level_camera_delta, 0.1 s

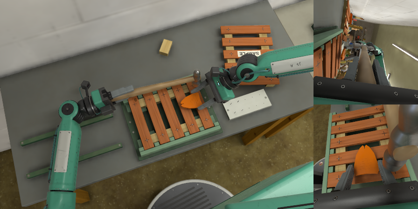R 149 987 380, -66 71 -22, -33 -1 95, 54. L -84 923 383, 94 -10 33, -10 -99 -2, 32. Base. Camera 1060, 0 94 34, 100 0 0

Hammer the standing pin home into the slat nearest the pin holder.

R543496524501500498490 L501499500500500500469 B500500500
